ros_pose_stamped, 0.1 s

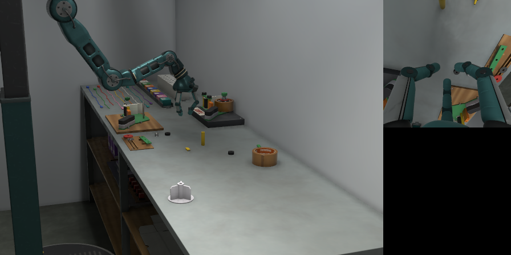R 576 14 919, -3 -1 -100, -96 27 3, 36, tips 0 -26 153, 23 13 152, -23 13 153. Base. Camera -117 -2298 1526, 29 92 -27, 95 -30 0
pose: {position: {x: 0.5760, y: 0.0141, z: 0.9186}, orientation: {x: 0.605, y: -0.796, z: -0.005, w: 0.014}}
gripper: {position: 0.0358}
thumb: {thumb_x: 0.0000, thumb_y: -0.0259, thumb_z: 0.1525}
index: {index_x: 0.0228, index_y: 0.0132, index_z: 0.1524}
middle: {middle_x: -0.0228, middle_y: 0.0132, middle_z: 0.1528}
base: {forward: 0.0000, left: 0.0000, turn_left: 0.000}

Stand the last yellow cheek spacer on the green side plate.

pose: {position: {x: 0.5964, y: -0.0480, z: 0.9165}, orientation: {x: 0.559, y: -0.829, z: 0.000, w: 0.007}}
index: {index_x: 0.0227, index_y: 0.0135, index_z: 0.1523}
middle: {middle_x: -0.0227, middle_y: 0.0135, middle_z: 0.1527}
